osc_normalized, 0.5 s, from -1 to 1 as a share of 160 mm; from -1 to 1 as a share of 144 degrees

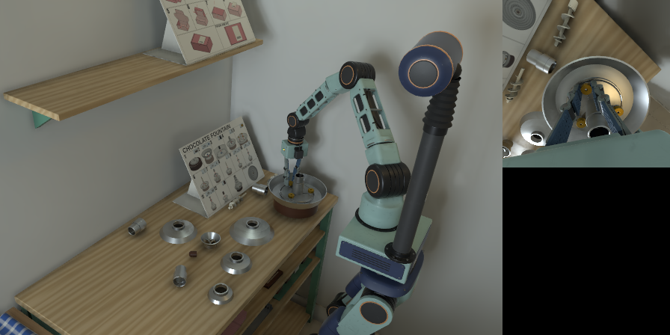R 470 -258 882, 0 0 -100, -61 -80 0, 23. Base. Camera -223 1291 1897, 43 -75 -50, -85 -53 6

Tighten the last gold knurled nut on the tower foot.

[0.001, 0.002, -0.001, 0.002, -0.004, -0.438, 0.82, 0.000, 0.000, 0.000]
